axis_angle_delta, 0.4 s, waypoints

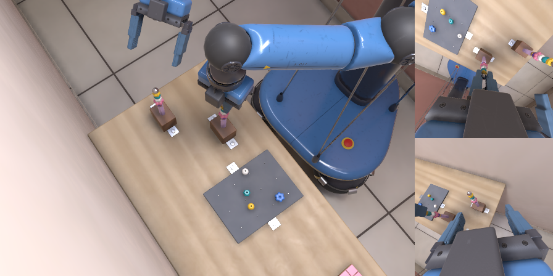R 587 -248 194, 62 30 -72, 43 -90 0, 94. L 551 -66 179, 0 0 -100, 24 -97 0, 12. Base. Camera 795 181 1002, -19 -25 -95, -76 66 -2

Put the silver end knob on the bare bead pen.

right position: 0.0 0.0 -0.1
left position: 0.0 0.0 0.0; rotation: 0.00 0.00 -1.00 50.4; gripper: 0.0
base: 0.0 0.0 0.0
